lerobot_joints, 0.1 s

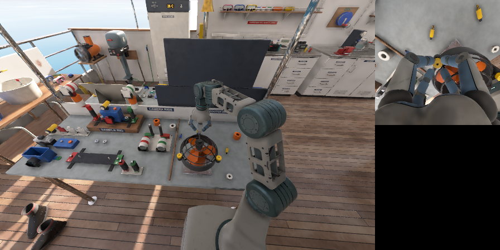R joints 29 -67 26 81 -1 73 -146, 545 190 185, 0 0 -100, -100 -8 0, 26, tips 0 -22 157, 24 0 158, 0 23 158, -25 0 158. Torso joints 582. Base. Head 9 45. Camera 21 177 737, 70 11 -71, 16 -99 0
{"j1.pos": 28.6, "j2.pos": -66.8, "j3.pos": 26.0, "j4.pos": 80.6, "j5.pos": -0.6, "j6.pos": 73.3, "j7.pos": -146.0, "grip.pos": 17, "thumb_x.pos": 0.0, "thumb_y.pos": -22.3, "thumb_z.pos": 157.0, "index_x.pos": 24.1, "index_y.pos": 0.0, "index_z.pos": 158.2, "middle_x.pos": 0.0, "middle_y.pos": 23.2, "middle_z.pos": 157.9, "ring_x.pos": -24.7, "ring_y.pos": 0.0, "ring_z.pos": 158.3, "t1.pos": 582.4, "forward.pos": 0.0, "left.pos": 0.0, "turn_left.pos": 0.0, "pan.pos": 9.3, "tilt.pos": 45.0}

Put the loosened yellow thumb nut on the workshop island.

{"j1.pos": 27.5, "j2.pos": -65.6, "j3.pos": 25.1, "j4.pos": 81.9, "j5.pos": -0.1, "j6.pos": 72.8, "j7.pos": -127.3, "grip.pos": 21, "thumb_x.pos": 0.0, "thumb_y.pos": -26.7, "thumb_z.pos": 157.0, "index_x.pos": 26.5, "index_y.pos": 0.0, "index_z.pos": 157.4, "middle_x.pos": 0.0, "middle_y.pos": 26.4, "middle_z.pos": 156.9, "ring_x.pos": -26.2, "ring_y.pos": 0.0, "ring_z.pos": 157.3, "t1.pos": 582.5, "forward.pos": 0.0, "left.pos": 0.0, "turn_left.pos": 0.0, "pan.pos": 9.3, "tilt.pos": 45.0}
